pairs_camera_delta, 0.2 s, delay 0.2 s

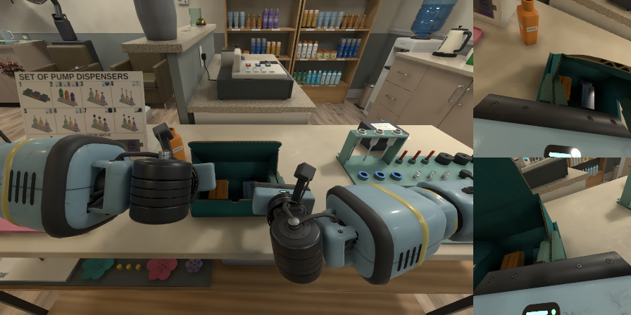R 92 46 457, 3 -39 92, 100 7 0, 2. L -99 38 438, -3 0 100, 99 -10 3, 2. Base. Camera 1224, 0 -78 -62

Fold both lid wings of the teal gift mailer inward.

R: position x=+2 y=+6 z=+3 rotation rx=+2.4 ry=+1.1 rz=+0.3 grip=-2 | L: position x=+0 y=+5 z=+0 rotation rx=+2.9 ry=+0.3 rz=-0.3 grip=-2
